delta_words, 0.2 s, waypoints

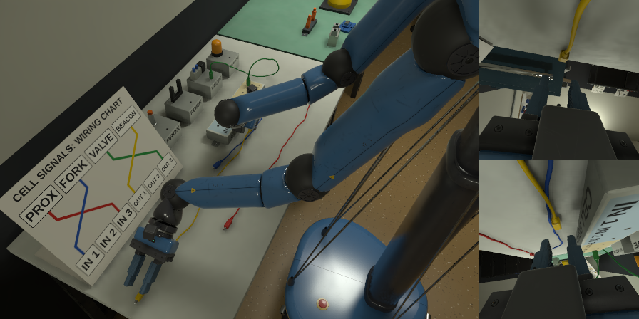R 30 836 890, 30 71 64, -90 0 43, 26. L -241 830 336, -38 50 -78, 90 0 -44, 32. Base. Camera 886, -1 76 65, 100 1 0

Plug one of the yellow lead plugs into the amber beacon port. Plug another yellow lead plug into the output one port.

R down 13 away 1 tipaway 0 close 8 L down 6 close 5 B500500500
